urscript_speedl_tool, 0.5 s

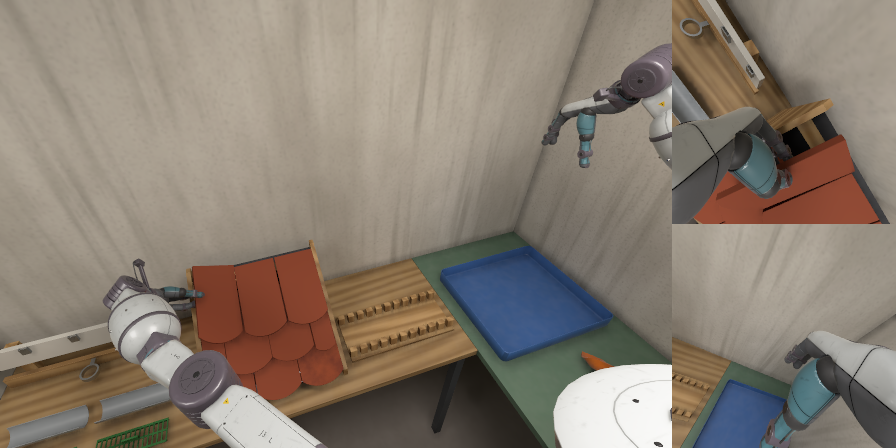R 604 419 835, 0 100 0, -13 0 99, 119, tips 21 -14 152, 30 130 154, 6 130 155. L -529 872 756, 77 44 46, 57 -80 -18, 6, tips 18 -40 153, 33 -65 155, 5 -68 154. Base. Camera 1182, -3 61 79, 100 5 0

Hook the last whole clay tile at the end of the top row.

speedl(in_tool([0.000, 0.000, 0.000, 0.00, 0.00, 0.00]), a=5) # right
rq_move(0) # right
set_thumb([0.000, 0.000, 0.000]) # right
set_index([0.000, 0.000, 0.000]) # right
set_middle([0.000, 0.000, 0.000]) # right
speedl(in_tool([-0.009, -0.065, 0.017, 0.12, 0.01, 0.15]), a=5) # left
rq_move(255) # left
set_thumb([-0.002, 0.003, 0.001]) # left
set_index([0.000, 0.000, 0.000]) # left
set_middle([0.000, 0.000, 0.000]) # left
set_base([0.000, 0.000, 0.000])
